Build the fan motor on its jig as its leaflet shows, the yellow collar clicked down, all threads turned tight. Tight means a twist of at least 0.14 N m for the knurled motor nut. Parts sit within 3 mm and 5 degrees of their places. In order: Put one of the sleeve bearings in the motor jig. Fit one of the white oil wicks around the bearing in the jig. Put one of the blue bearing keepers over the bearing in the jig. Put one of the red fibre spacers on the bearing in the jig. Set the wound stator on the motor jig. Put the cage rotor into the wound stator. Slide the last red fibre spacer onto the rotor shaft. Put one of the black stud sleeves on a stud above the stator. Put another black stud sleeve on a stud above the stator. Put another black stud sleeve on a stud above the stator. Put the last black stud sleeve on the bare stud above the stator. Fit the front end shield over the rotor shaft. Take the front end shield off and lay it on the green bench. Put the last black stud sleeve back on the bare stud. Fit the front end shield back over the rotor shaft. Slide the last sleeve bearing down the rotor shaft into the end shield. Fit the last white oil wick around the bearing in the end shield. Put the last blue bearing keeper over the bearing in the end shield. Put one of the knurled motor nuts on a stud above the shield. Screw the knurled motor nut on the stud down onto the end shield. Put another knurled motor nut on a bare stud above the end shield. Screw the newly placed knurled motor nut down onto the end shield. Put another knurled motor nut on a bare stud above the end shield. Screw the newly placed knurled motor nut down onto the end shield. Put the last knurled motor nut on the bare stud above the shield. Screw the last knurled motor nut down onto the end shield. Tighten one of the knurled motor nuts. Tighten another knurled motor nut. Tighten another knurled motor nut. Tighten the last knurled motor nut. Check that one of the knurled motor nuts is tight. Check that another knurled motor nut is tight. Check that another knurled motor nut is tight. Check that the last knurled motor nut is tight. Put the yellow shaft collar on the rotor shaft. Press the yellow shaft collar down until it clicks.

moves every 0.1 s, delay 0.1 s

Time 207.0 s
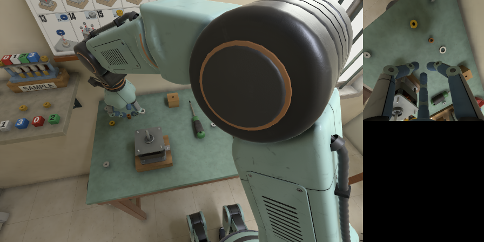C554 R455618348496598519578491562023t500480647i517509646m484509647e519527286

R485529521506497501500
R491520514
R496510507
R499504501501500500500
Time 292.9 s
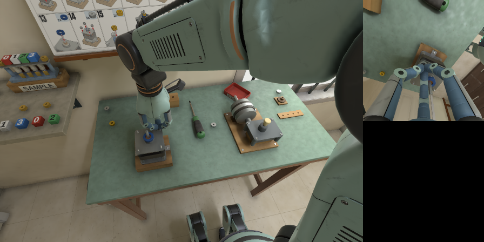C554 R486607327500600500522500402000t500494647i507505647m494505647e542511269

R500506500499492500500
R500507500500534500500t500505498i493496497m506496497
R500507500500555500500t500508496i489494494m510493494
R500507500500560499500t500509495i488493493m512491493
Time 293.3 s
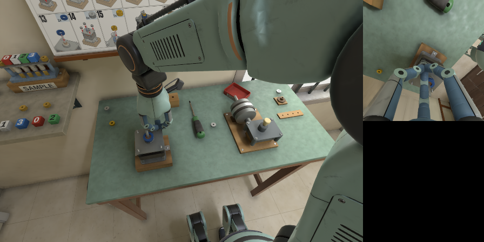C554 R486608327499600500495500400000t500495646i507505646m494506646e542511270

R500507500500560499500
R500507500500561500500t500509495i488493493
R501507500500561500500i488493493
R501507500499560499500t500510495i487492493
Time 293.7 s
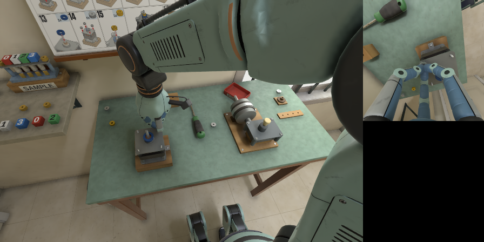C554 R485608327499600501420500440000t500495646i507504646m495506646e542511270

R501507500499561499500
R501507500500561499500
R501507499500560499500
R501507499500560500500m511490493
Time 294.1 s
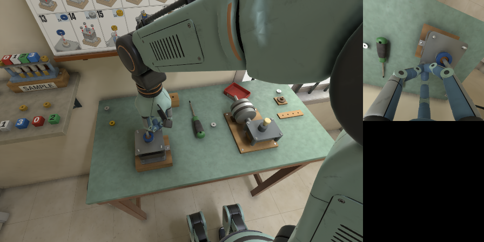C554 R485608327500600501403500523000t500495646i507503646m496507646e542511270

R501507500500560500500
R501508500500561500500
R500508500499561500500i487494493
R500508500499560499500
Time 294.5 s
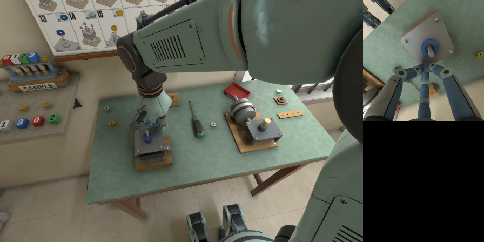C554 R486608327499600500456499590000t500495646i507503646m496507646e542511270

R500508500500560499500
R500509500500561499500
R500509500500561500500
R500509501500561500500
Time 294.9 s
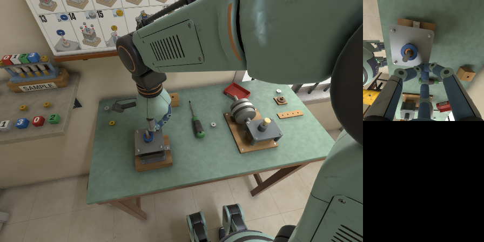C554 R485608327499600500541500591000t500495646i508502646m496506646e542511270

R500509501500561499500
R500509501500561499500
R500509501500560499500
R501509501500560500500
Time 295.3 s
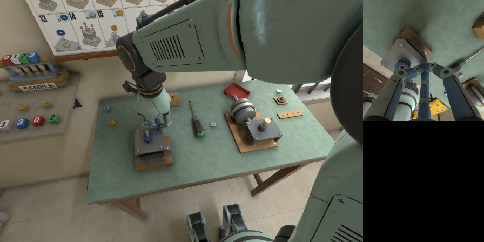C554 R485608327500600500597500526000t500495646i508502646m497506646e542511270

R500509501500561500500
R501509500500557499500
R501509500499536499500
R500509500499514499500
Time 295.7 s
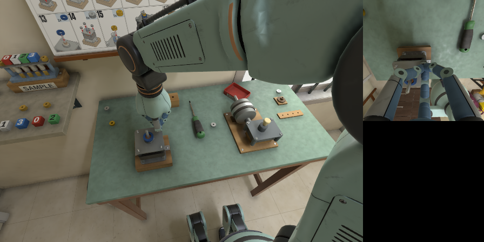C554 R486608327499600500589501455000t500495646i508502646m497506646e542511270

hold
hold
R501499500
R502490500500500500500t500503498i493498496m504494496
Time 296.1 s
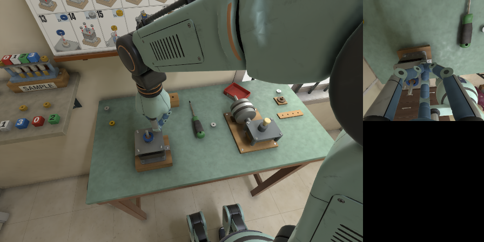C554 R486607327500600500588500453000t500495647i508503647m496506646e542511270

R508484503500493500500t500492500i504503499m493500499
R516485507500484500500t500484500i511508500m486505500
R526493512500471500500t500485500i511508500m486506500
R534501515500461500500i509506501m489505501
